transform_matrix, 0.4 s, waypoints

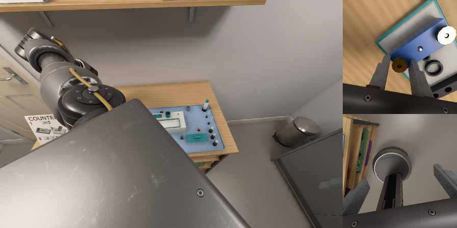R 408 -206 393, 0 0 -100, 0 -100 0, 110. L 88 791 65, 0 0 -100, -99 -15 0, 32. Base. Head 52 54. Camera 96 58 733, 37 46 -81, 78 -62 0
right matrix: 1.000 -0.002 0.000 0.408 -0.002 -1.000 0.000 -0.206 0.000 0.000 -1.000 0.393; gripper: 0.110
left matrix: 0.145 -0.989 0.000 0.088 -0.989 -0.145 0.002 0.791 -0.002 -0.001 -1.000 0.065; gripper: 0.032
base: 0.000 0.000 0.000
head: 0.899 0.940

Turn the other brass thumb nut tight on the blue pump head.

left matrix: 0.145 -0.989 0.000 0.088 -0.989 -0.145 0.002 0.792 -0.001 -0.001 -1.000 0.066; gripper: 0.018
head: 0.898 0.940
